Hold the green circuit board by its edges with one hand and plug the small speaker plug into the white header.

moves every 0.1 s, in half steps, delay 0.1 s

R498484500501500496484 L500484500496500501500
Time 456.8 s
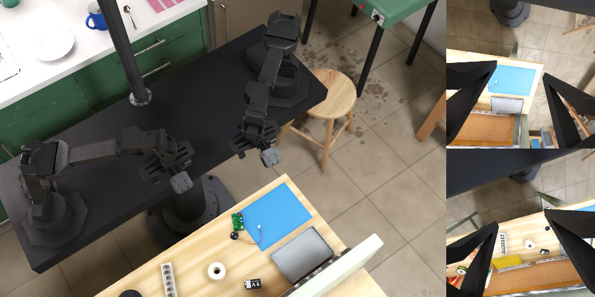C561 R450781388499600500583501555066 L508793411500600501584499555066

L501488494
L502496484496502503500
R506494499497502494500 L510510467494506503500
R519510496493504493500 L519530450494508503500
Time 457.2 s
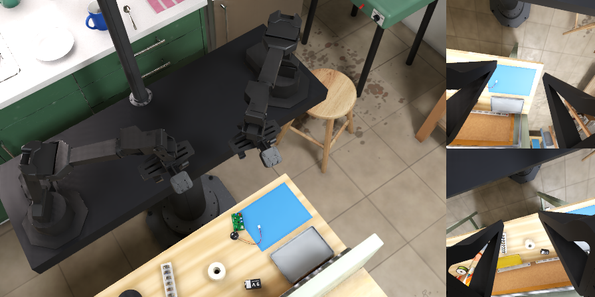C561 R450781388499600500583501555050 L509793411500600501584499554066

R543534494483508490500 L527544435494510503500
R565562494476514487500 L532554427495510505460
R584578493468518482500 L534558424495512505460
R594582494465520477500 L534558422495512505465
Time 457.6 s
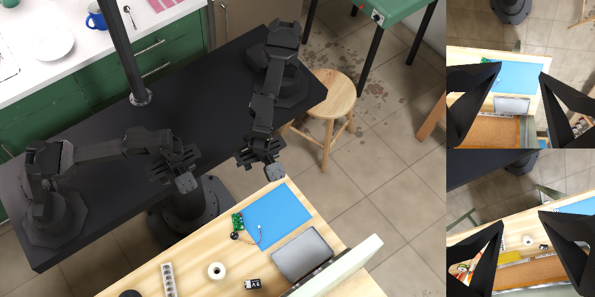C561 R455785387502600493586501552050 L512800403499600500587501550054

R596584492463520477500 L531558419495512505500
R598584491461522477500 L528556421493510505500
R598584491461522477500 L528558421493510505500
R600582495461522475500 L531558419493512505500
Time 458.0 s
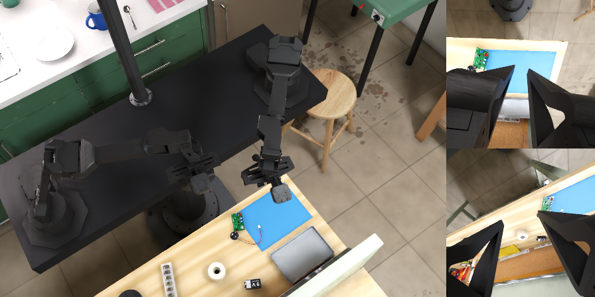C561 R471801385511595471592502539050 L517812391497600500590503544019

R600582495461522475500 L533560420496512503500
R600582491461522477500 L534560422497512504500
R596580488464520479500 L532558424497512504500
R588576489468518480500 L532556427496512503500
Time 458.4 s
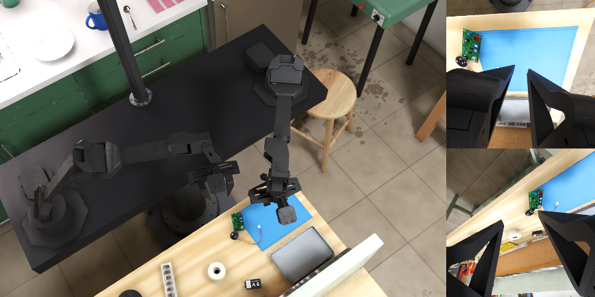C561 R485816384515586451596498527050 L522822380495600499593505537019

R569562493476514483500 L526544437496510503500
R549546496 L519530450496506503500
R530524500 L513512465
R518504500
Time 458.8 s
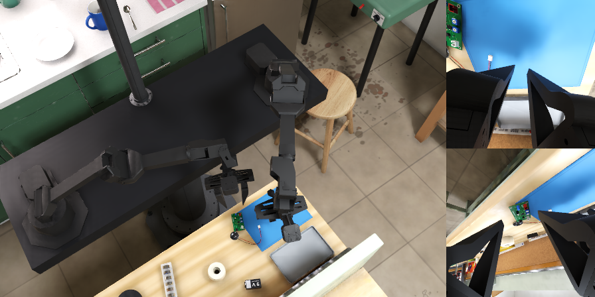C561 R495828383517578440598495521050 L526831372493600499594507533019

L504490486496502501500
hold
hold
R504476499
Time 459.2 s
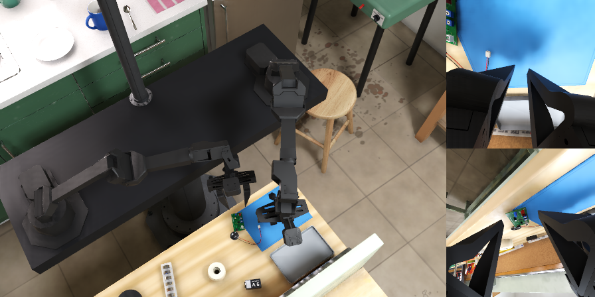C561 R496830383517578439598495521050 L526832370493600499594507532019

R505470495501500496500
R504480488500500498500
R503498480500500502500
R501512474499502504500
R500518472499502504495
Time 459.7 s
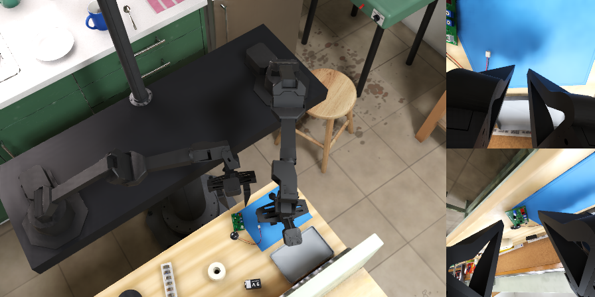C561 R496830382517578439598495521050 L526832370493600499595507532019

R501514476
R501508480
R502508486
R503500492
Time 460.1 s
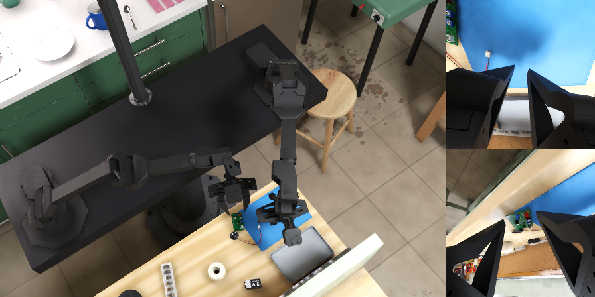C561 R496835379514578439598499520045 L526832370493600499595507532019

R503494494
hold
hold
R503494492502500498493
hold
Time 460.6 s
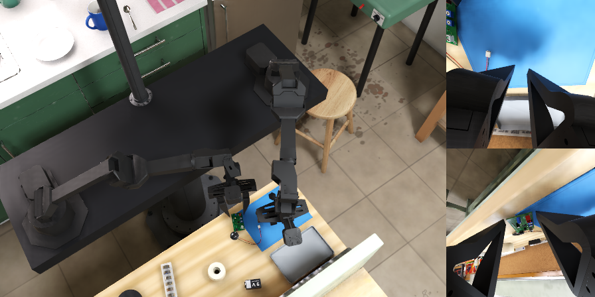C561 R496836378514578438598498520044 L526832370493600499595507532019

hold
R501496492502502500500
R499496492502502500493
hold
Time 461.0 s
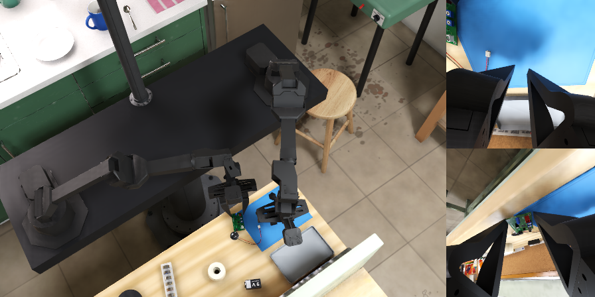C561 R496836378515578439598497520037 L526832370493600499595507532019

R501496492500502500490
R501496492500502500490
R501496492500502500490
hold
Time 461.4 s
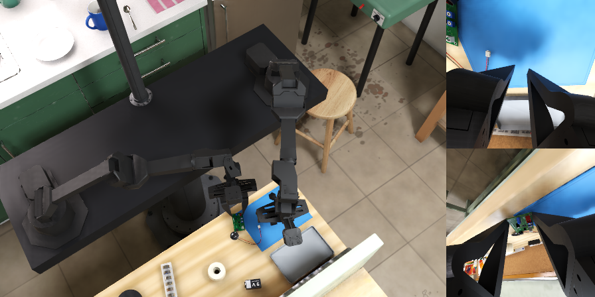C561 R496836378515578439598497520034 L526832370493600499595507532019

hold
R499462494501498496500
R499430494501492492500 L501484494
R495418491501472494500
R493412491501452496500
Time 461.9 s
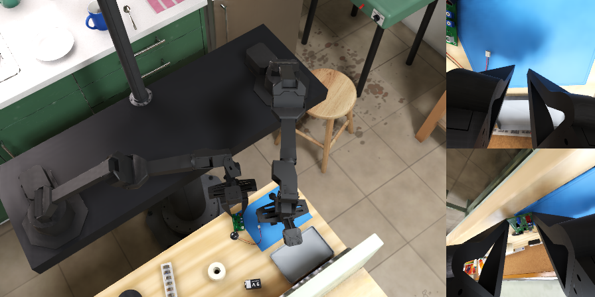C561 R496836378514578439598498521034 L526832370493600499595507532019

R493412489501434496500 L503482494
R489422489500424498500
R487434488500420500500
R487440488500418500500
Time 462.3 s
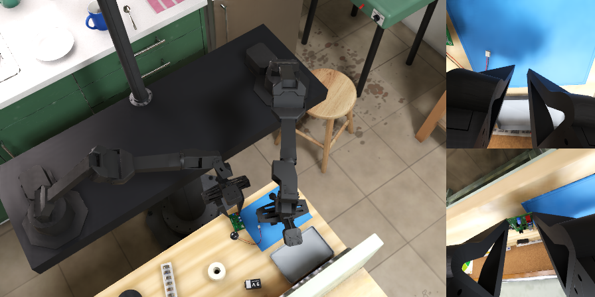C561 R494832377528579445587503549035 L526832370493600499595507532019

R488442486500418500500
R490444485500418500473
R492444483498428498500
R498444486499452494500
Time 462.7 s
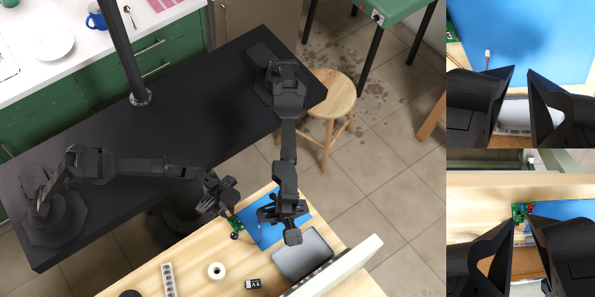C561 R491831376543582462556509582003 L526832370493600499595507532019

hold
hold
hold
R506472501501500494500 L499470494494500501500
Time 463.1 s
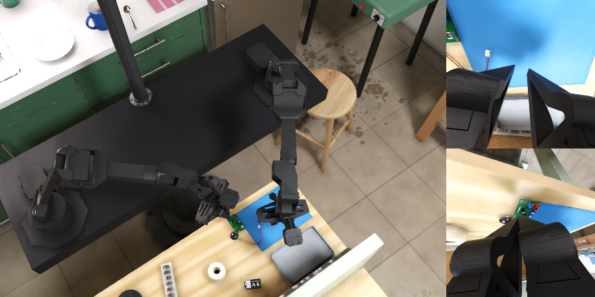C561 R490831374549582471538510592000 L526832370493600499595507532019

hold
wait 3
R510480501501508496540
R512488504501520496540
R517490506503538496531
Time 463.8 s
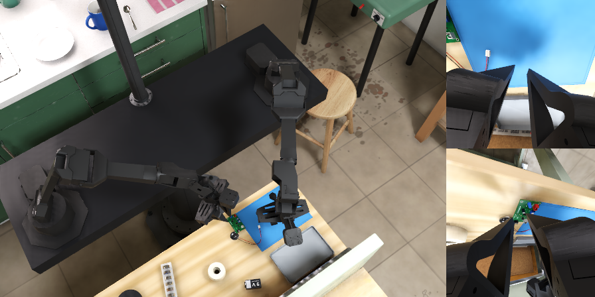C561 R490831374548582470540510591034 L526832370493600499595507532019

R521490511504554497500
R525486511504564497500
R523482511505568495500
R519482511504558497500
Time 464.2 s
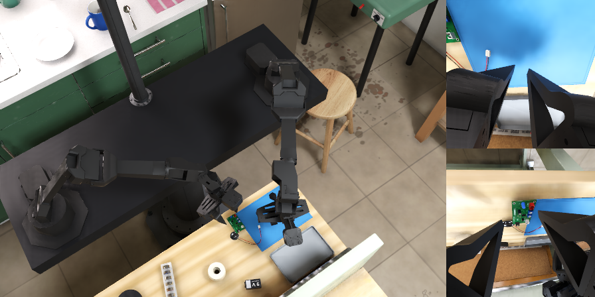C561 R492832375538583460564507577050 L526832370493600499595507532019

R515482508503544496500
R511482508503528496500
R509484505
hold
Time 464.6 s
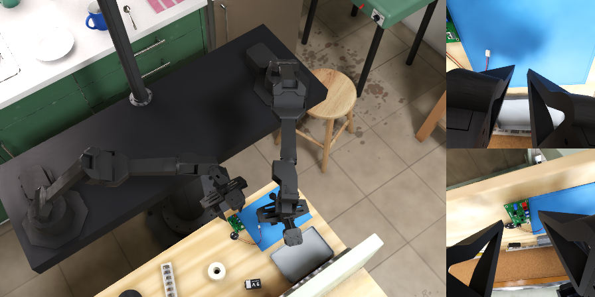C561 R494832376528584454580506560050 L526832370493600499595507532019

hold
R506488503501500496494
R504494503
R504500501
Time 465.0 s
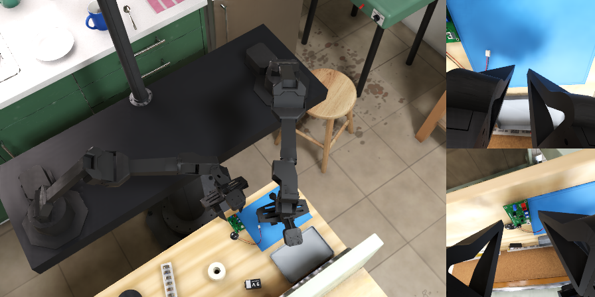C561 R494832376527584453581506558044 L526832370493600499595507532019

R506508501
R504514499
R504514497
R504510497
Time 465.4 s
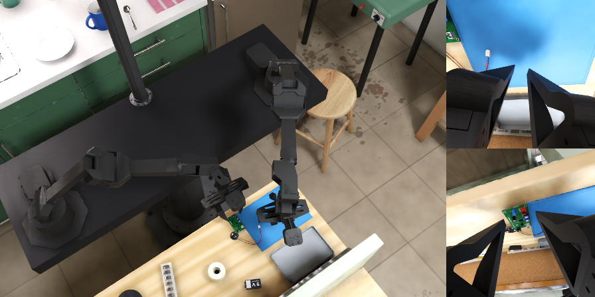C561 R494834376528584454581506558044 L526832370493600499595507532019

R504504499
R504500499499500496500
hold
R502494498
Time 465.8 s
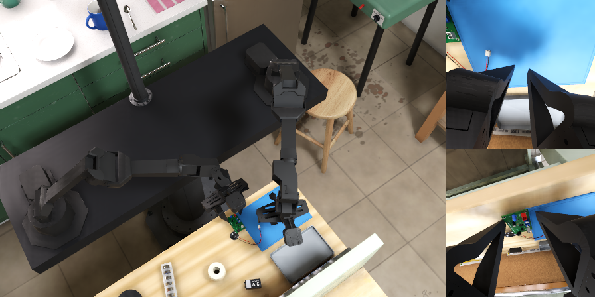C561 R494836376528584453581505558043 L526832370493600499595507532019

hold
R502494498500500498494
hold
R502494498500500498493
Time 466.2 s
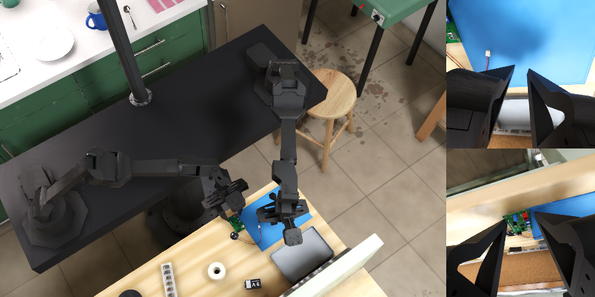C561 R494836376528583453581506558040 L526832370493600499595507532019

hold
hold
R504494501
hold
R504494501500500498507
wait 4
R504496501502498498504
